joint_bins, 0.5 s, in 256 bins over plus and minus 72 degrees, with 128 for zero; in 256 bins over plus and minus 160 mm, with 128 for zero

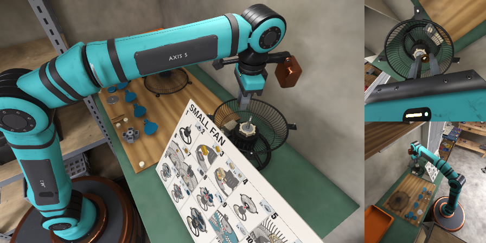R joints 18 13 73 0 94 10, 756 -224 214, 0 0 -100, 47 88 0, 21. Base. Camera 385 -523 637, 31 59 -74, 86 -51 -5

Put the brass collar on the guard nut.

130 130 129 128 125 126 0 128 128 128
